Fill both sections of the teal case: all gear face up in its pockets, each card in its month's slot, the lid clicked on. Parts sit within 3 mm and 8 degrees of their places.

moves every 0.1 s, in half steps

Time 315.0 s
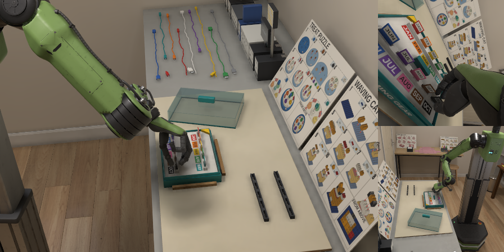C533 R478723547507586449600497509015t515532625i524562625m506562625r490540566e455654501

R503464506501488494500
R509456516507478495500m500505500
R513460530514470496500
R517466543517468498500
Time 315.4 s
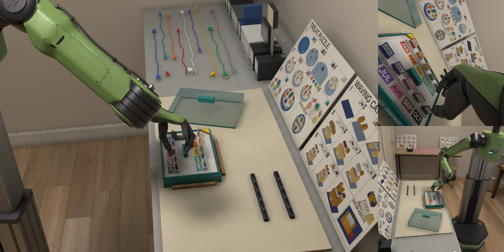C533 R481715552519588457596492526028t514525625i524569625m506569625r490540566e462645499

R520474552519468499500
R522480560518468501500
R522482564520468501500
R523484567519468503500
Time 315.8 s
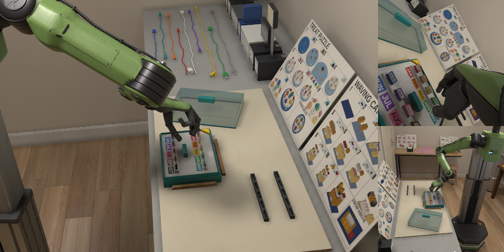C533 R486711565526593475588488546028t515525625i524569625m506569625r490540566e470634503

R524484570519468503500
R525482572518466505500
R524480577515466506500
R523478580512466507500
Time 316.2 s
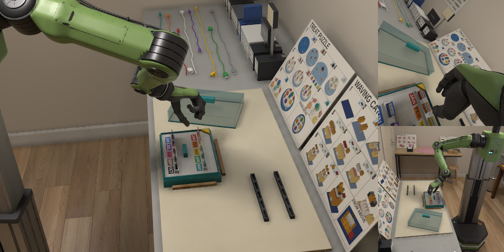C533 R491707581527596492575485564028t515525625i524569625m506569625r490540566e479621512

R523476583511466508500
R523472588509464509500
R523470592508464511500
R521468596505464512500
